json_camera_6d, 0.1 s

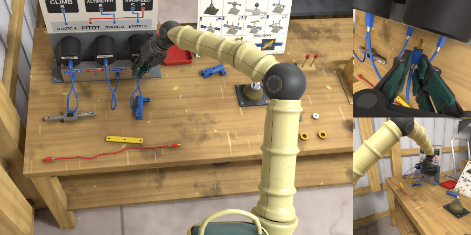R -151 -187 1517, -57 48 67, 81 21 55, 13. Camera 1354, 9 -51 -85
{"arm": {"position": [-0.151, -0.187, 1.517], "rotation": [-0.123, -0.853, 0.508, 0.811, 0.208, 0.547], "gripper": 0.013}}

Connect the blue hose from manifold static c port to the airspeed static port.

{"arm": {"position": [-0.152, -0.195, 1.516], "rotation": [-0.123, -0.852, 0.508, 0.811, 0.209, 0.546], "gripper": 0.000}}
